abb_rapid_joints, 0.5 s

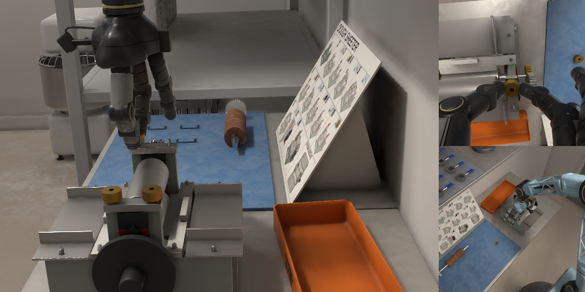R joints 38 32 25 110 -19 42 -89, 647 -190 196, 1 0 -100, 4 100 0, 17, tips 0 -21 175, 30 94 177, 0 19 177, -30 100 174. Torso joints 541. Camera 892 -1083 503, -12 93 -35, 99 12 -4
MoveAbsJ [38.0,31.6,25.2,110.0,-18.9,42.1,-89.5], vmax, fine, tool0;
g_MoveTo 16.8;
Set_thumb [0.0,-21.1,175.2];
Set_index [30.3,94.2,176.5];
Set_middle [0.0,19.0,177.5];
Set_ring [-30.3,100.2,174.4];
Set_torso [541.1];

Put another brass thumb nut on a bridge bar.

MoveAbsJ [27.1,29.6,11.1,110.3,-7.9,40.4,-43.0], vmax, fine, tool0;
g_MoveTo 1.9;
Set_thumb [0.0,-3.9,168.3];
Set_index [30.3,95.0,176.1];
Set_middle [0.0,-8.7,165.2];
Set_ring [-30.3,100.5,174.2];
